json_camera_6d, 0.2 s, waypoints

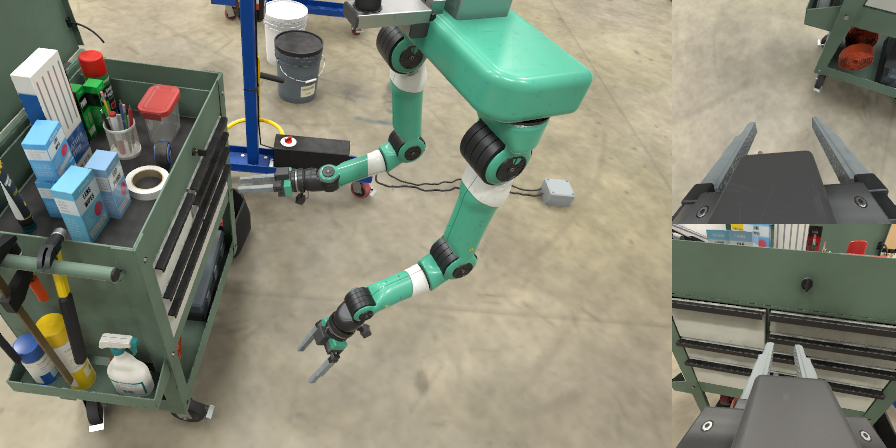R -261 -111 1405, -100 7 4, -3 -73 69, 28. L -72 352 1260, -53 69 49, -34 -70 62, 80. Base. Camera 1853, 9 -68 -72
{"right": {"position": [-0.261, -0.111, 1.405], "rotation": [-0.076, -0.684, -0.726, -0.028, -0.726, 0.687], "gripper": 0.028}, "left": {"position": [-0.072, 0.352, 1.260], "rotation": [-0.778, -0.160, -0.607, -0.342, -0.703, 0.623], "gripper": 0.080}, "base": [0.000, 0.000, 0.000]}

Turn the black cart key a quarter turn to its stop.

{"right": {"position": [-0.283, -0.163, 1.375], "rotation": [0.039, -0.690, -0.723, 0.058, -0.720, 0.691], "gripper": 0.028}, "left": {"position": [-0.072, 0.352, 1.260], "rotation": [-0.778, -0.160, -0.607, -0.342, -0.703, 0.623], "gripper": 0.080}, "base": [0.000, 0.000, 0.000]}
